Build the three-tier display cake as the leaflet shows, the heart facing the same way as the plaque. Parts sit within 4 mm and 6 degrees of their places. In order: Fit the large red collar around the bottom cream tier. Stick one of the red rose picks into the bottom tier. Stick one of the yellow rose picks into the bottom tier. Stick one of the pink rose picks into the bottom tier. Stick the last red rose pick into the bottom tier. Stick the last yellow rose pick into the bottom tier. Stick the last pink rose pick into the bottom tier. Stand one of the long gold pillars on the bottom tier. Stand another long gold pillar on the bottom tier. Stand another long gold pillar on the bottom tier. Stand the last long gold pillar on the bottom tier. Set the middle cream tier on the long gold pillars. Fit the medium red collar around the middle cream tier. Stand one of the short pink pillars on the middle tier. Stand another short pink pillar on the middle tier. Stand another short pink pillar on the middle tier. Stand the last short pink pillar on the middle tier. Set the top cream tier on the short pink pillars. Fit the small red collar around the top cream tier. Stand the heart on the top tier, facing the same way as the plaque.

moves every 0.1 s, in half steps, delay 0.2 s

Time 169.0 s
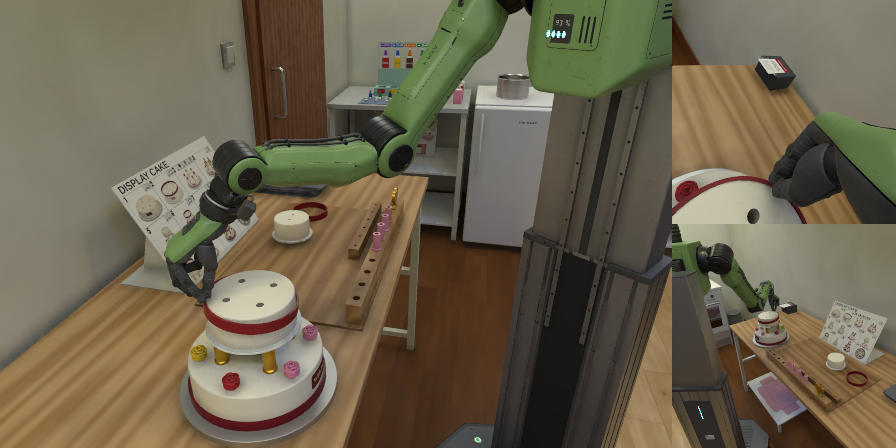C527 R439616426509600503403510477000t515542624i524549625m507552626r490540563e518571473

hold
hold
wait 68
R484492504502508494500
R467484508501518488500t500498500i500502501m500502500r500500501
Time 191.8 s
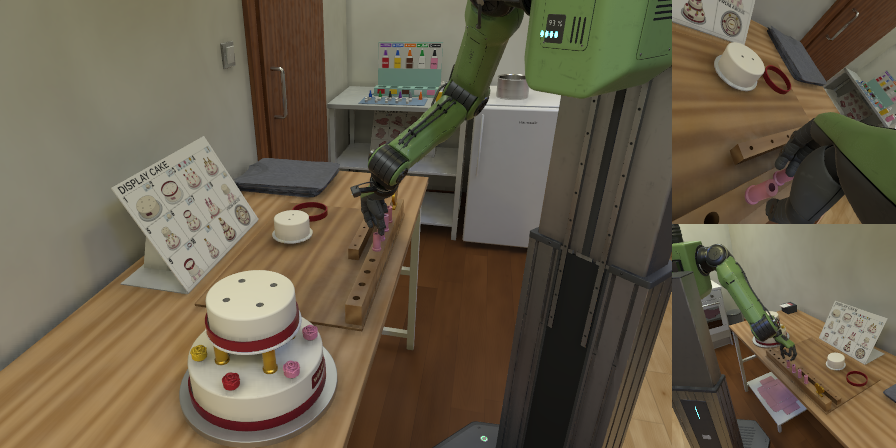C527 R519639530516599505469500595033t515523624i524571625m507571625r490540566e571565549

R499532506500510498500
R499536504500512500500t500504500i500495500m500495500
R500528500500512500500t500503500i500495500m500495500
R502516500500508500500t500503500m500495500
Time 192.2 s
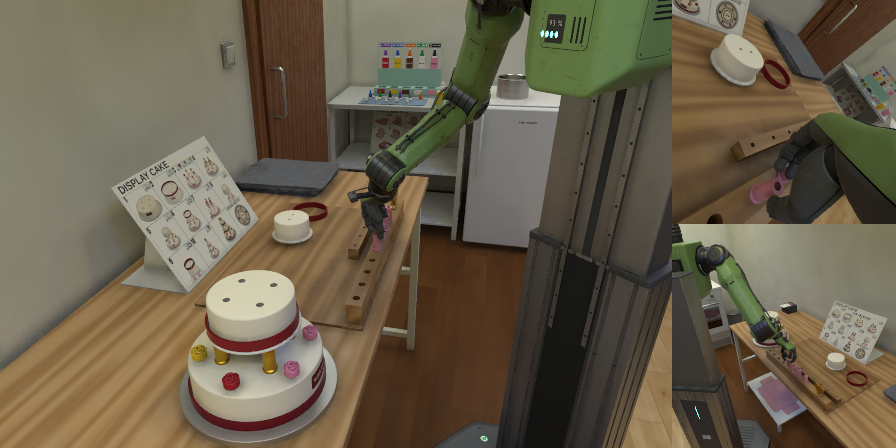C527 R519644530517598505473500596026t515526624i524568625m507567625r490540566e571567547

Rt500503500i500495500m500495500
Rt500503500i500495500m500495500
Rt500504500i500495500m500495500
Ri500495500m500495500
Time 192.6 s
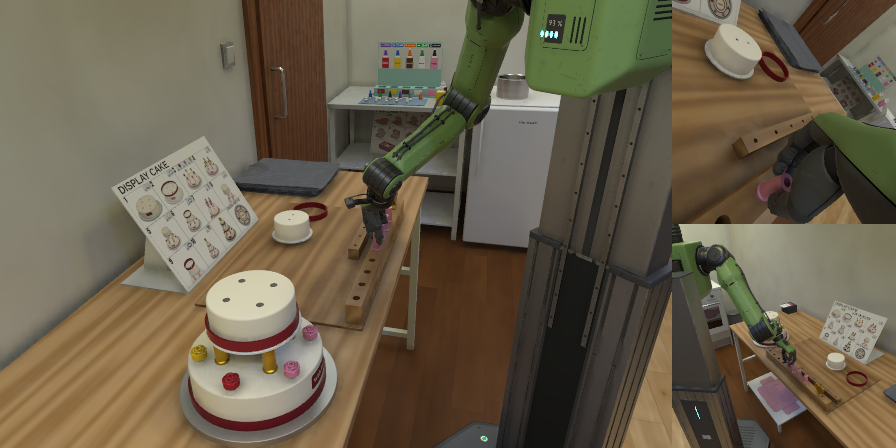C527 R519647530517598504478500598017t515529624i524562625m506561625r490540566e571569544

Rt500499500i499500500m500494500
Rt500504499i499498499m500498499
Rt501511497i499496498m499497497r500500498
Rt501514496i499495498m499497497r500500497
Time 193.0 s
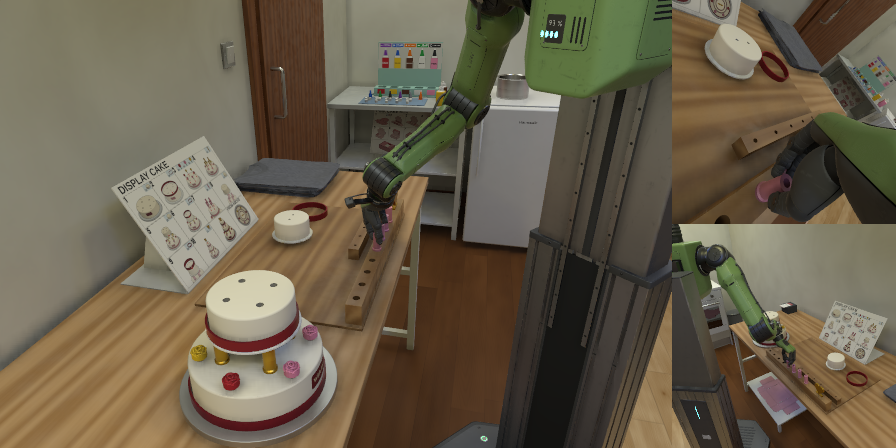C527 R519646530517598504478500598014t515529625i524559626m507556626r490540566e571569544

Rt501512497
Ri499494498m500496498r500500497
Ri499493498r500500497
Rr500500497
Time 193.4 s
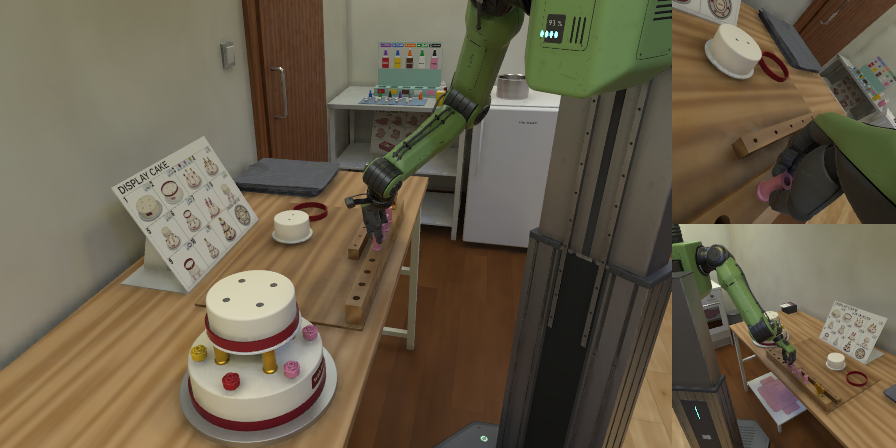C527 R519647530517598504478500598011t515532624i523559625m506557625r490540564e571569544

R500496500
R500482500500492500500r500500497
R500464500500484500500
R500450498500476500500
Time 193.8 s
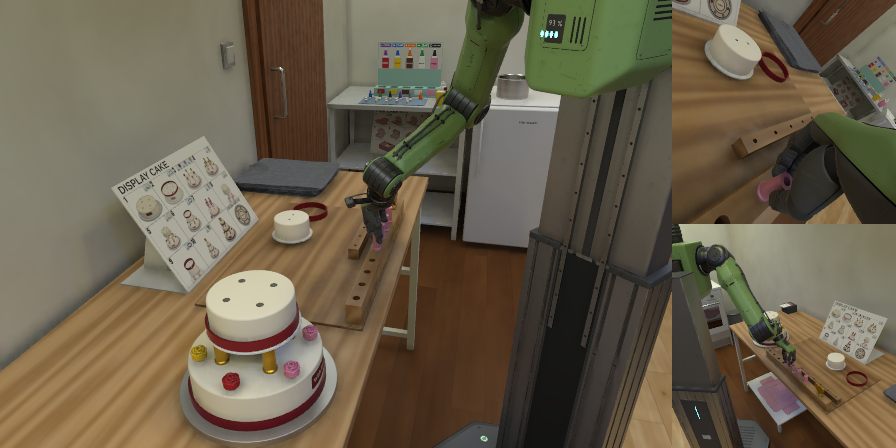C527 R519646530517598504477500597011t515532624i523559625m506557625r490540560e571569544

R497442493500470500500r500501498
R477428478498458498500
R454420459498446498500
R436428442496438497500m500496499r500501499
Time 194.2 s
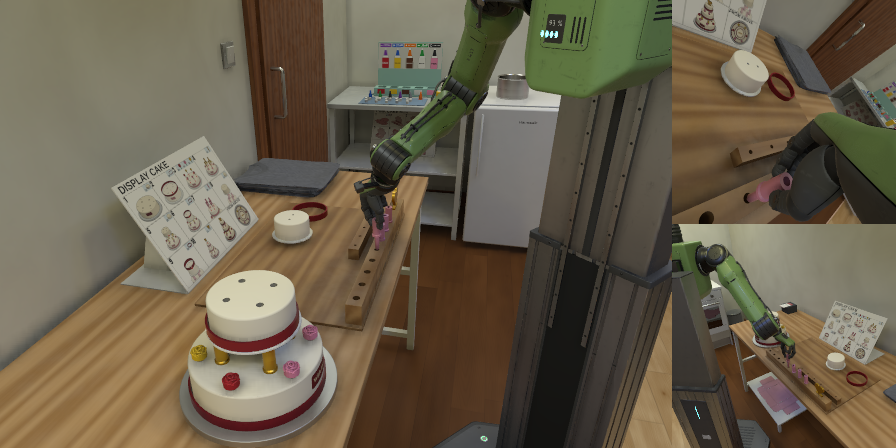C527 R518635530516598507459500591011t515532624i523559625m506557625r490541557e571563551

R429440433496434497500t501512497i499493498
R432450427496434497500t501513496i499492497m500495498r500502499
R437454422496434499500
R444460415498436500500
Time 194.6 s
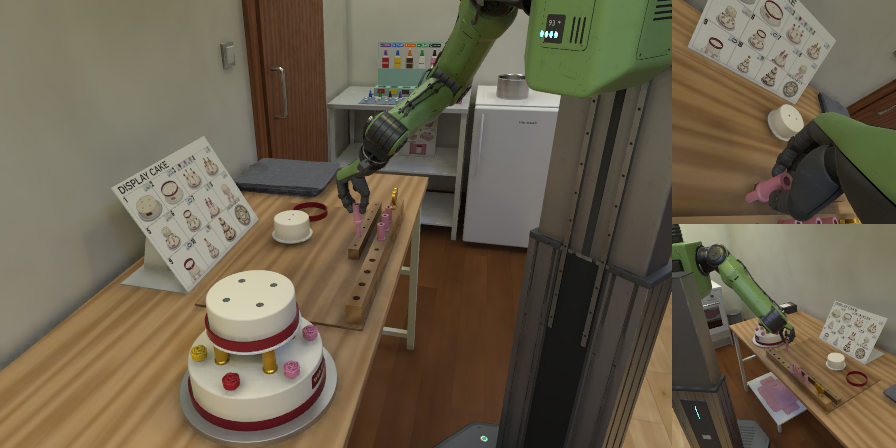C527 R504620517513598512422503563011t515532624i524559625m506557625r490542556e562558555

R447464409498436502500t502514496i498492497m499494497
R448468401499436504500
R449470395499438504500t502515495i498491497
R448472391499446504500
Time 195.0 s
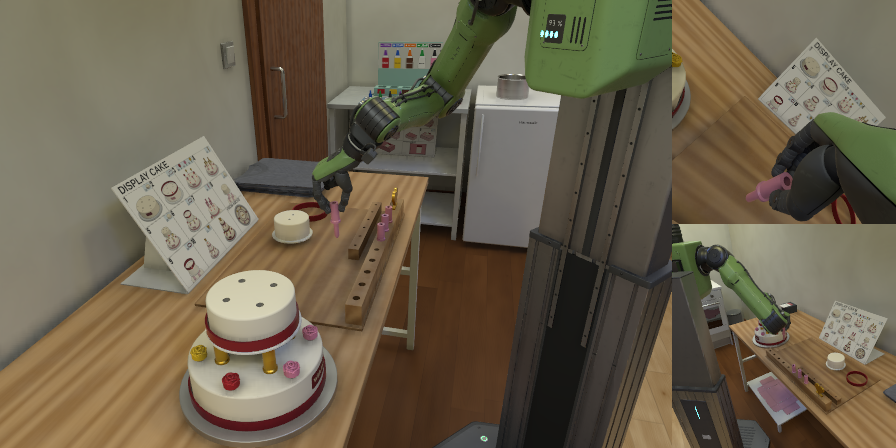C527 R492612499506599516402503520011t515532624i524559625m506557625r490543556e556564549

R446474391499454504500
R442472390500462502500
R439470394500466502500
R439468396500468502500
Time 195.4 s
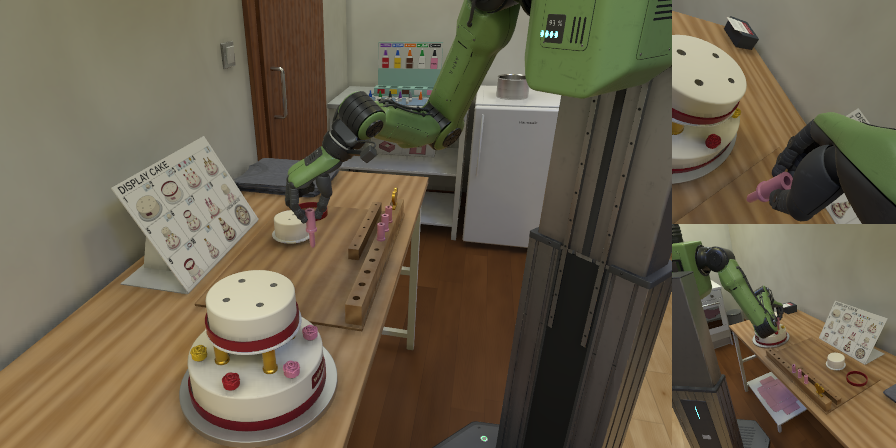C527 R480606476498599516401500483011t515532624i523559625m506557625r490543556e553577530

R439466398500470502500
R437462397500472500500
R437462397500474500500
R438466400500474500500
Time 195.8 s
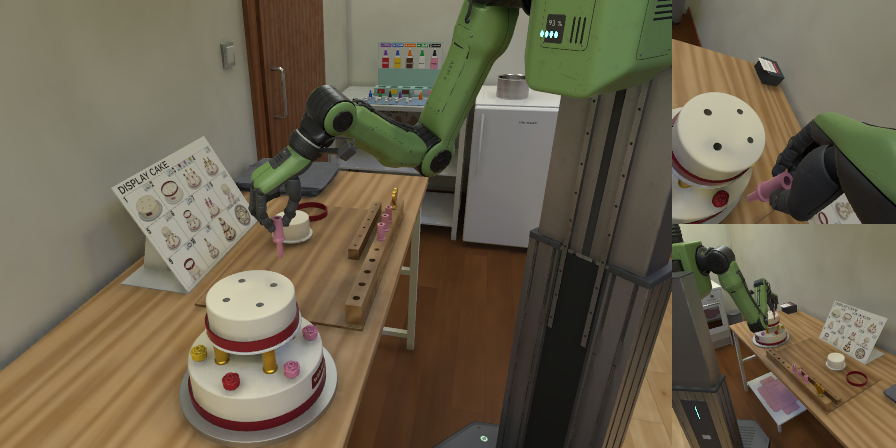C527 R466599454493599516408500461011t515532624i523559625m506557625r490543556e542583503

R442472402500474502500
R448488413500478502500
R460510429498484502500
R478528456498490502500
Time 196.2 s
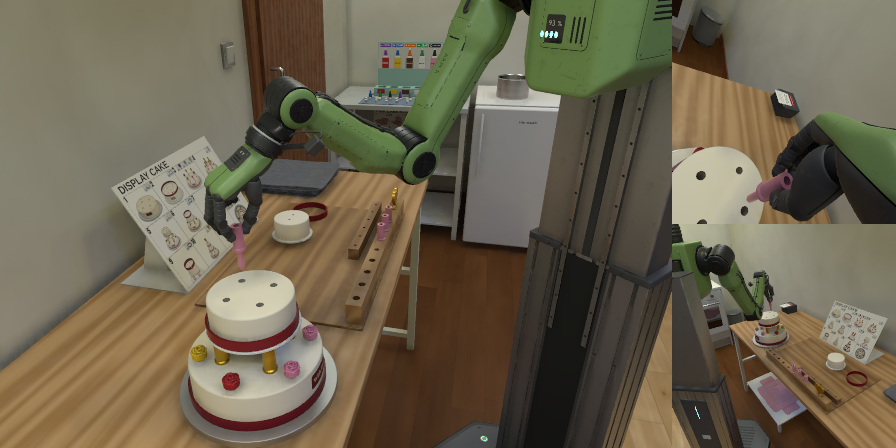C527 R453592432490598515417500444011t515532624i523559625m506557625r490543556e530578481

R491538480500494500500
R498528498
hold
R502502500
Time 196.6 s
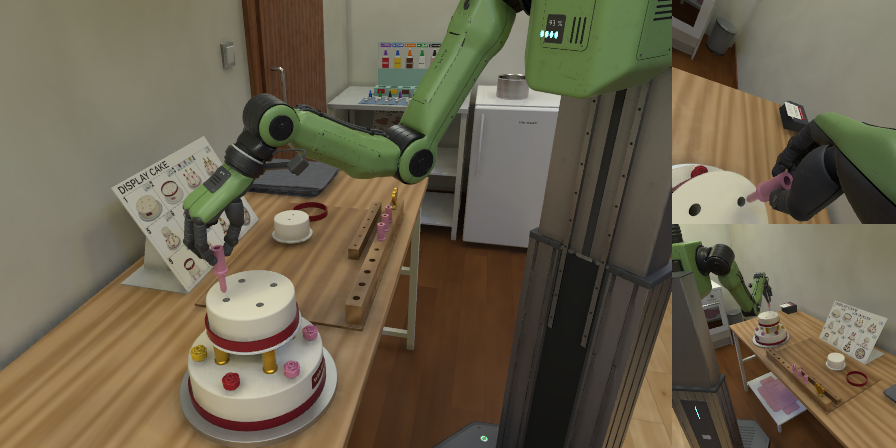C527 R448598424490598514421501439011t515532624i523559625m506557625r490543556e527575473

hold
hold
R502504502496504501500
R501512504494506501500
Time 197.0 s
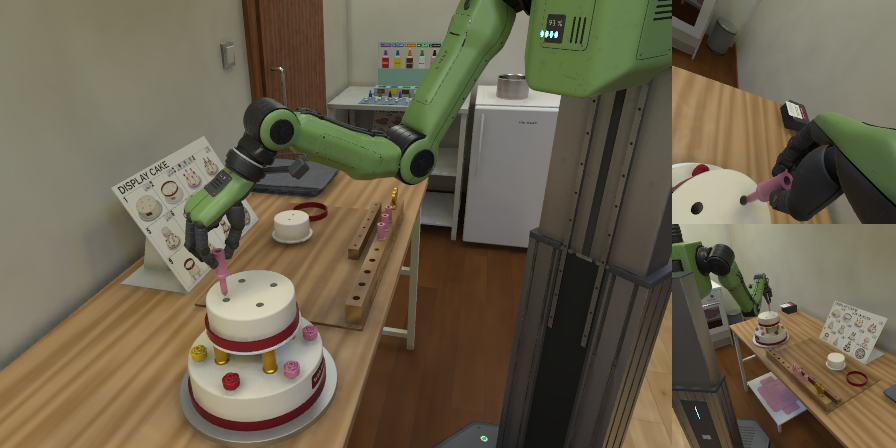C527 R448598424490598514421500439011t515532624i523559625m506557625r490543556e528575473

R501518504494508499500
R501520504494508499500
R502522502496506501500
R500524500
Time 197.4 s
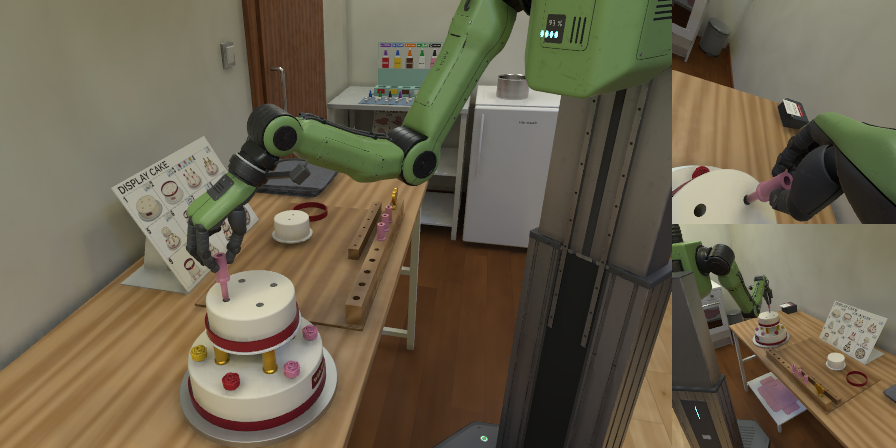C527 R449601425490599510418498442011t515532624i523559625m506557625r490543556e529576474

R500524500500500500500
R500524500
R500522500
R500520500
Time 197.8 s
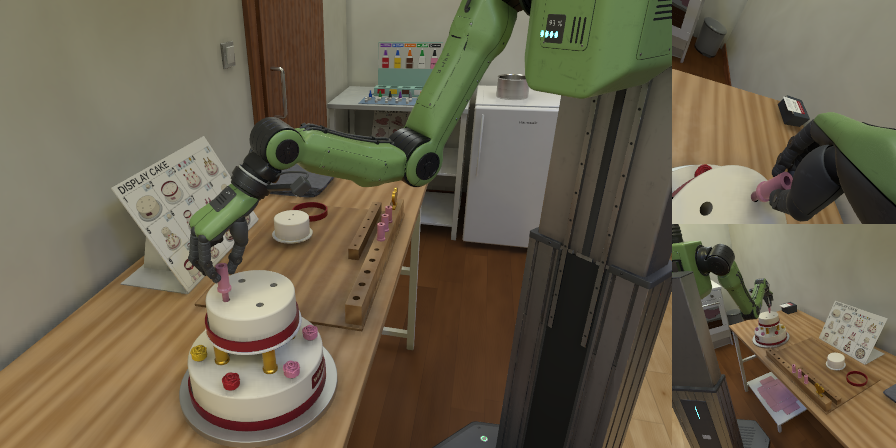C527 R449606425490599509417497444011t515532624i523559625m506557625r490543556e531577476

R502516500
R500512498
Rt502514496i498489496m500495498
R500502500
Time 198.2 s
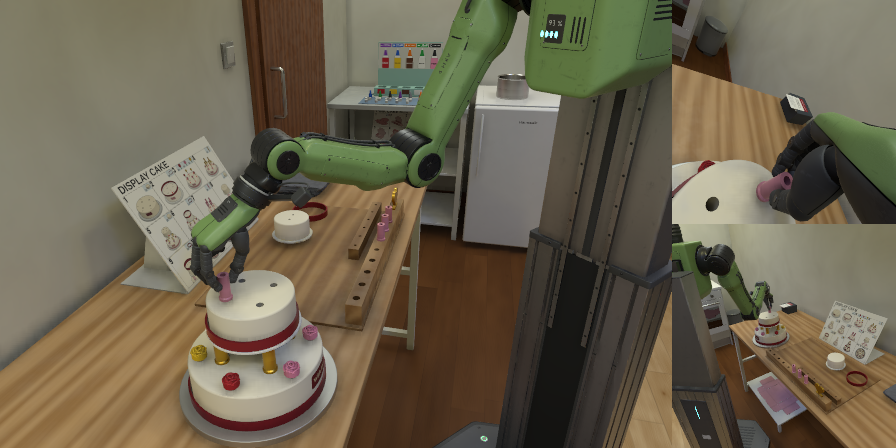C527 R449610425490599509418497444011t515532624i523559625m506557625r490543556e532578476

hold
hold
R500500500500500500500
Rt501511497i499492498m500496499
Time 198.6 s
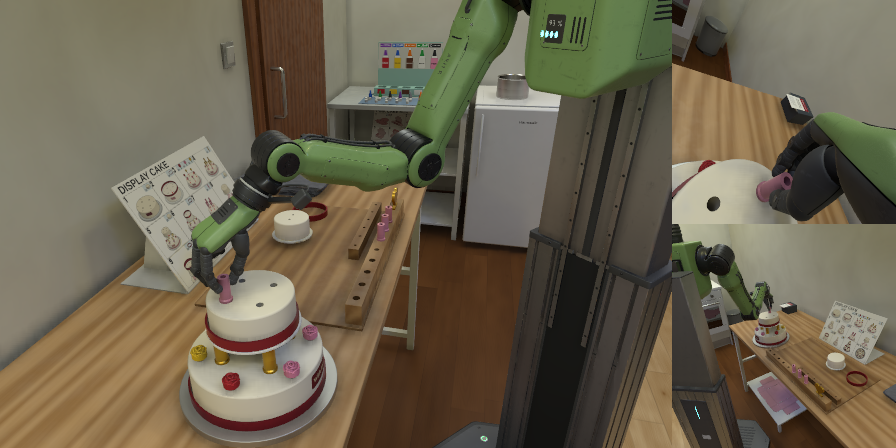C527 R449611425490599509418497443011t515532624i523559625m506557625r490543556e532578476

Rt500504499i500497499m500499499
R500498500t500499500i500501500m500501500
Rt500498500i500502500m500502500
R500498500t500497500i499503500m500503500
R500496498t500496500i500504500m500504500
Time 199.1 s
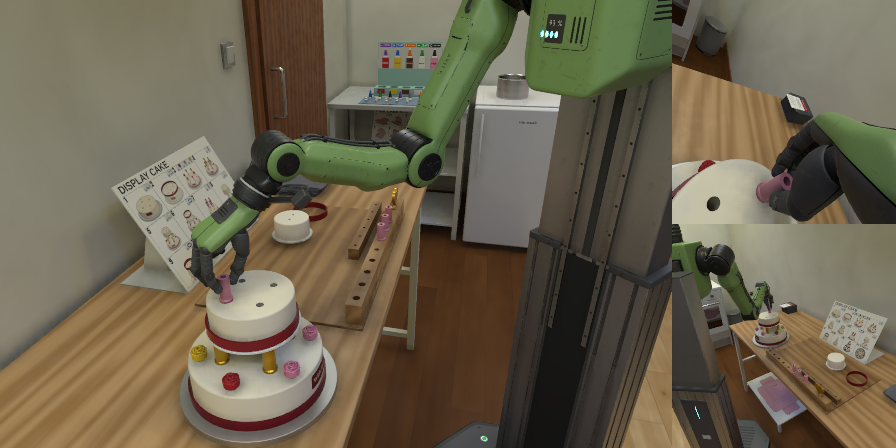C527 R449611425490599509418497444013t514531624i524560626m506557625r490543556e532578476

Rt500491500i500510500m500512500r500498504
R500496500t501494500r500497506
R502494500r500498507
R502474500r500499506
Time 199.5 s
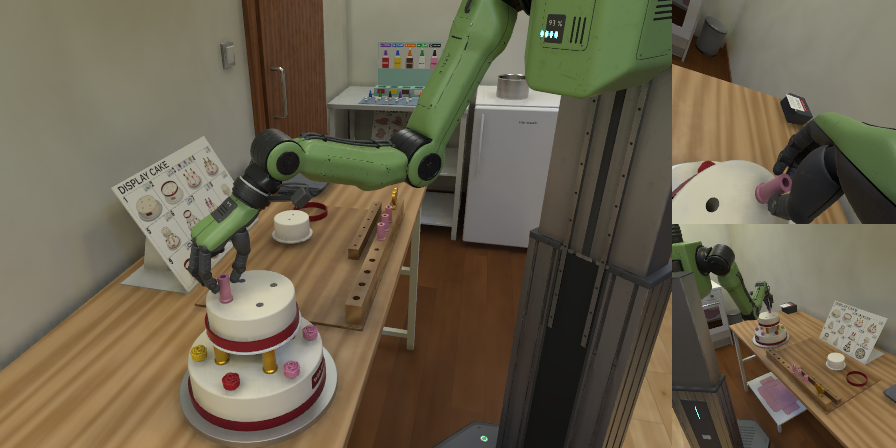C527 R449610425490599509418497443023t514526624i523565626m506563625r490543556e531578476

R505452507500502500500r500500504
R517444533500510500500r500500503
R535456564500516500500
R551484591500522500500
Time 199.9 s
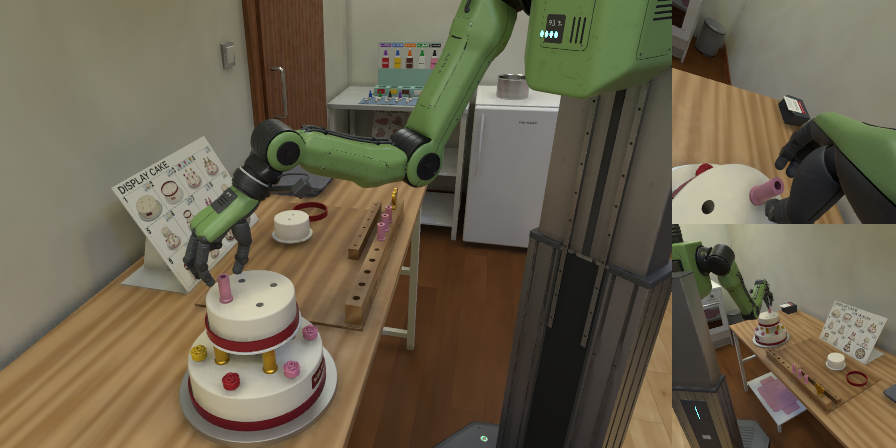C527 R449605426490599509417496444034t515522624i524571626m506571625r490540564e531577476

R561510604500524498500
R564526611502526498500
R564530609502526498500
R565530607502526498500
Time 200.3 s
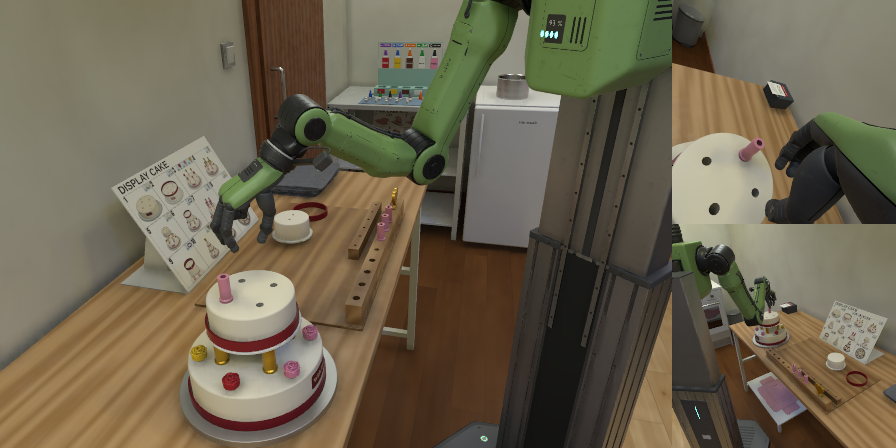C527 R459600443491599510410496457034t515522624i524571626m506571625r490541566e537582491

R567530607502526498500
R564528609502526498500
R562526611502528498500
R560522612503532496500
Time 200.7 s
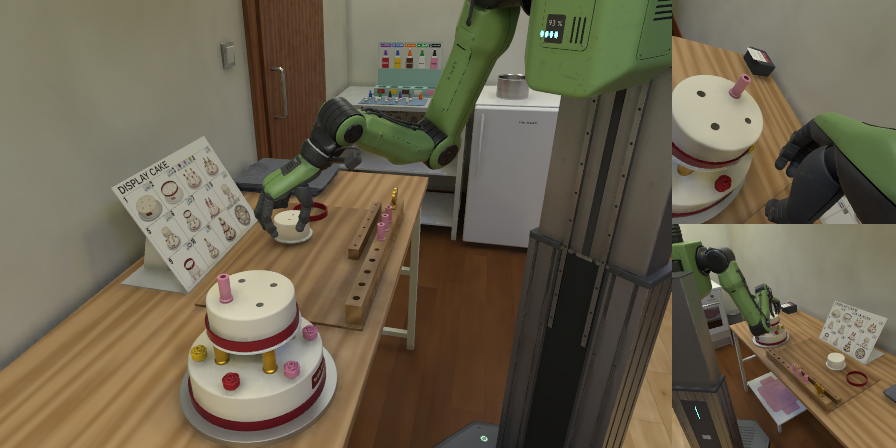C527 R473607466494599512403497475034t515522624i524571626m506571625r490541566e549581517

R558522612503538494500
R556524612501544494500
R556526612501550494500
R558530610503556496500
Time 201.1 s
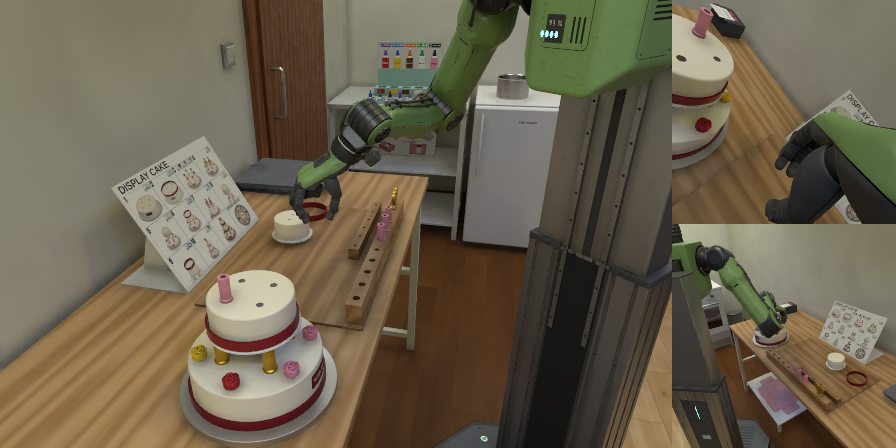C527 R486612490499599515400500498034t515522624i524571626m506571625r490541566e556568543

R561534606503560496500
R567538603502560498500
R572538598504558501500
R577540595504554501500
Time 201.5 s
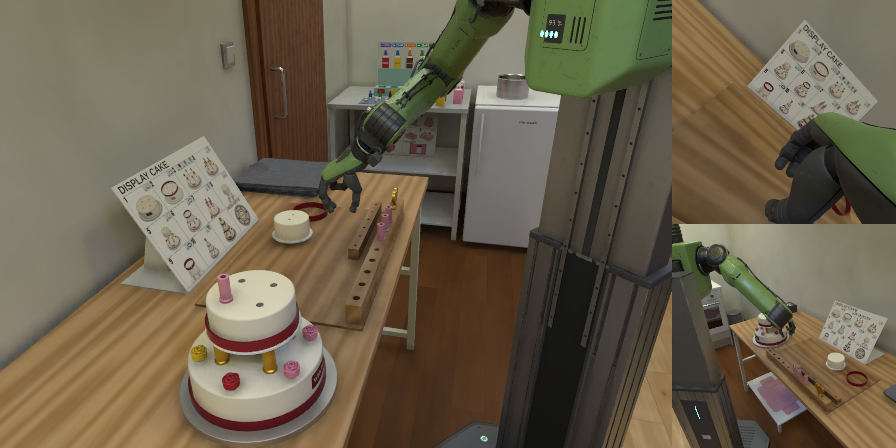C527 R499618514508599514407502537034t515522624i524571626m506571625r490541566e558552559

R576544588504550501500
R563550574502544500500
R548554558502538500500
R527552534500530500500
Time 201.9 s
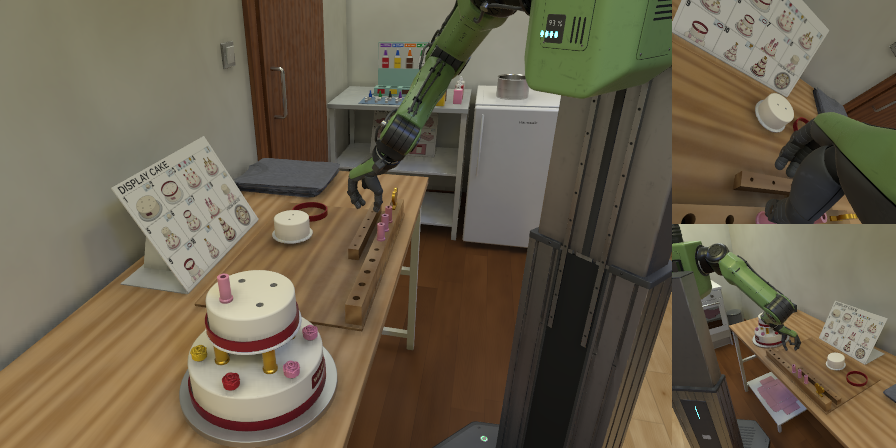C527 R515627534513598512428500570034t515522624i524571626m506571625r490541566e564544565

R511546518500522500500
R501528506
hold
R500500498500500500500
